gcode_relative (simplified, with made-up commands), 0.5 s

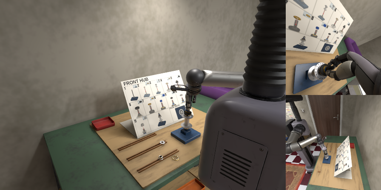R 394 -357 172, -1 1 -100, 52 -86 -2, 10, tips 12 27 105, 21 51 106, 5 50 105, -8 34 53. Base. Camera -15 343 549, 67 -65 -37, -70 -72 -1

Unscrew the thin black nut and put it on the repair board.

G91 G1 X-0.3 Y-0.1 Z0.2 A-0.2 B-0.1 C58.7 S0.0
M100 (thumb) 0.3 1.9 -0.9
M100 (index) -0.8 -2.5 -1.0
M100 (middle) 0.0 -2.3 -0.7
M100 (ring) 0.0 0.1 -2.5
